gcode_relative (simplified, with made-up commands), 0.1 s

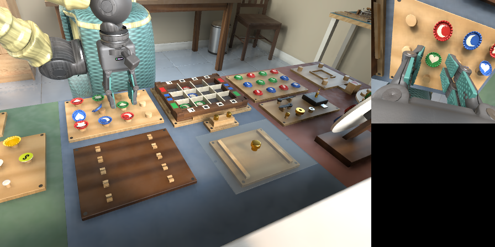R 490 -65 40, 0 0 -100, 0 -100 0, 43. Camera 1049 -156 381, -70 37 -61, 41 91 7

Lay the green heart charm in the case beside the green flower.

G91 G1 X-0.2 Y-0.1 Z-3.3
